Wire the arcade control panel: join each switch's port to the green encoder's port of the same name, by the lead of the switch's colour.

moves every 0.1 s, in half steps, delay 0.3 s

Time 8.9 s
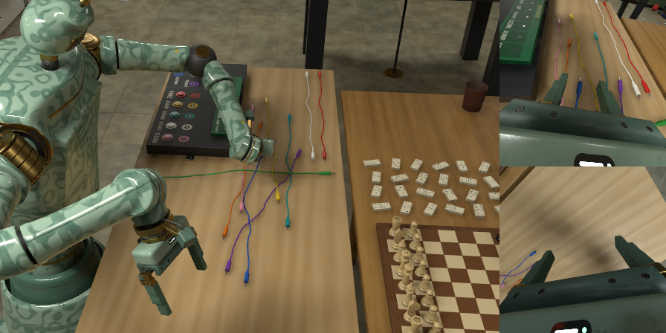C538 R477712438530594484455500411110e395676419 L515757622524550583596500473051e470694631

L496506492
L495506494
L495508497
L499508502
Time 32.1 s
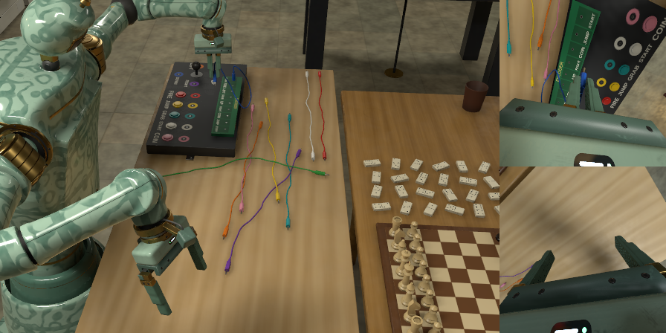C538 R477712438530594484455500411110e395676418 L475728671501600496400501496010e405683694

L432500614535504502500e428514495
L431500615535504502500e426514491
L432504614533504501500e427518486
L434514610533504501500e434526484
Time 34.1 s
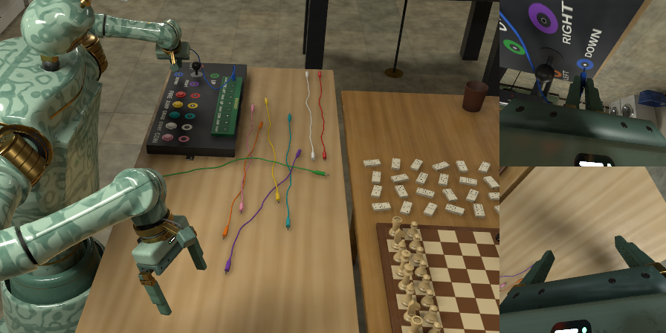C538 R477712438530594484455500411110e395677418 L439752732504581558400501505010e367694689

L497508501
L498506499
L498504499
hold
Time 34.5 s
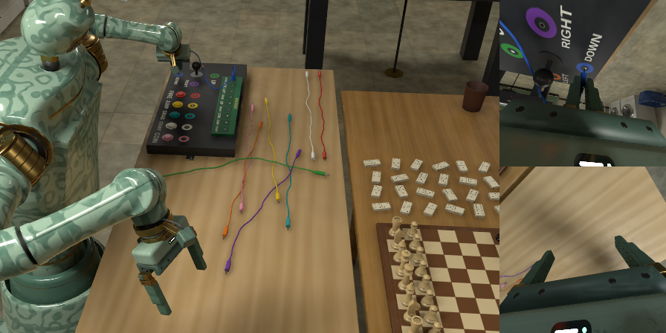C538 R477712438530594484455500411110e395677419 L440754732504581559400501505010e368694689

hold
L500510500e504508501
L500520500
L500524500
L500524500
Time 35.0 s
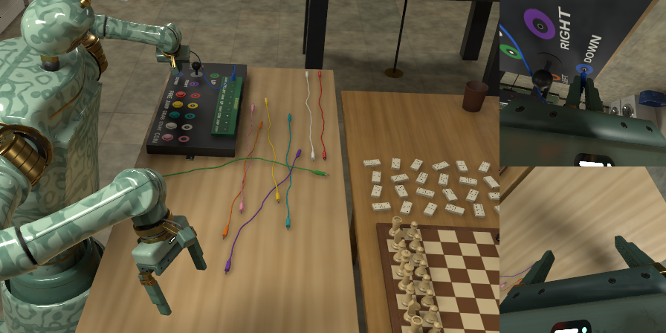C538 R477712438530594484455500411110e395677419 L439754732504581559400501505010e367694689

L500520500
hold
hold
L500506500
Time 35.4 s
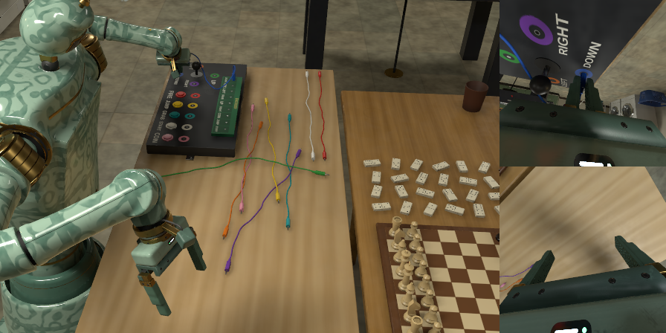C538 R477712438531594485455500411110e395676419 L440757732504580560400501505010e368695690

L499496502
L500494500
hold
hold
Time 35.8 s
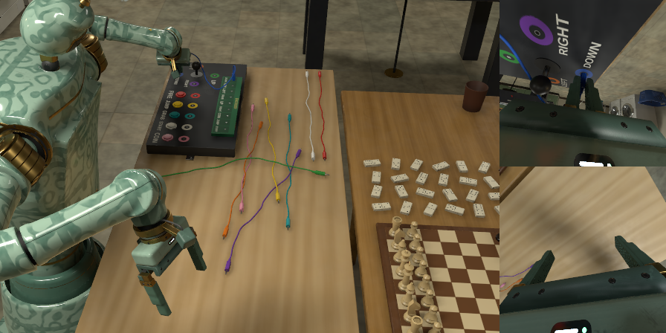C538 R477712438530594484455500411110e395677419 L440757732503581559400500505010e368695690

L498498499500500500500
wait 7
L500498500500500500510
hold
hold
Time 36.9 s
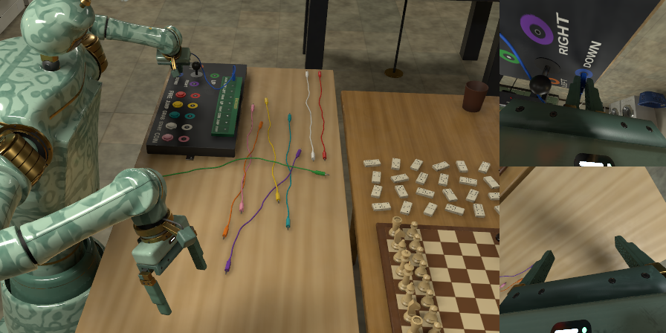C538 R477712438530594484455500411110e395676419 L440757732504581558400500505010e368695690

hold
L499496497
L497478486
L497458476
L499444470493502500500
